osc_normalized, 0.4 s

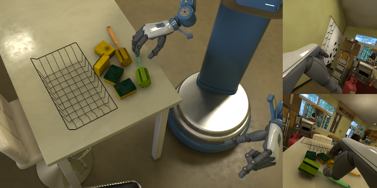R 285 -439 125, 45 -28 -85, 35 -82 46, 52, tips 21 30 176, 30 103 178, 6 103 178, -18 104 173, -39 107 155. L 774 47 321, 52 -77 -37, -84 -37 -40, 97, tips 21 16 175, 22 -143 178, 9 -62 106, -14 -57 94, -30 -56 85. Camera 1285 -178 1519, -48 -13 -87, -28 96 1

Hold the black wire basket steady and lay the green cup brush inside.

[-0.044, 0.065, -0.089, -0.081, 0.085, -0.011, 0.24, 0.000, 0.000, 0.000, 0.000, 0.000, 0.000, 0.000, 0.000, 0.000, 0.000, 0.000, 0.000, 0.000, 0.000, 0.000, 0.000, 0.000, 0.000, 0.000, 0.000, 0.000, -0.43, 0.000, 0.000, 0.000, 0.000, 0.000, 0.000, 0.000, 0.000, 0.000, 0.000, 0.000, 0.000, 0.000, 0.000, 0.000]
